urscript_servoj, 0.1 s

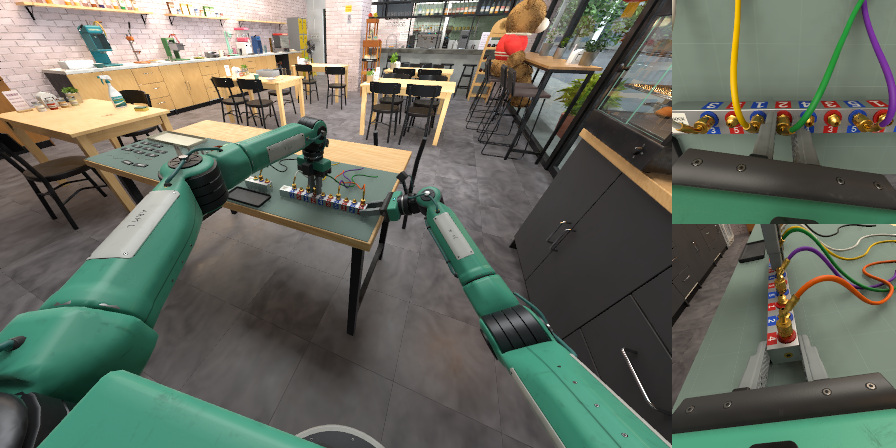R joints 57 4 -36 57 -91 65 -61, 768 89 20, 12 92 -38, 99 -13 0, 35. L joints 93 24 -91 46 -88 92 3, 798 278 49, 0 0 -100, -32 -95 0, 18. Torso joints 476. Camera 139 23 474, 74 20 -64, 26 -97 0
servoj([0.9930, 0.0635, -0.6309, 0.9886, -1.5888, 1.1296, -1.0593]) # right
rq_move(174) # right
servoj([1.6182, 0.4236, -1.5927, 0.8040, -1.5385, 1.5982, 0.0571]) # left
rq_move(213) # left
set_torso([0.476])

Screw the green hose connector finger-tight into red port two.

servoj([0.9952, 0.0624, -0.6312, 0.9861, -1.5871, 1.1324, -1.0605]) # right
rq_move(198) # right
servoj([1.6192, 0.4200, -1.5951, 0.7992, -1.5393, 1.6035, 0.5368]) # left
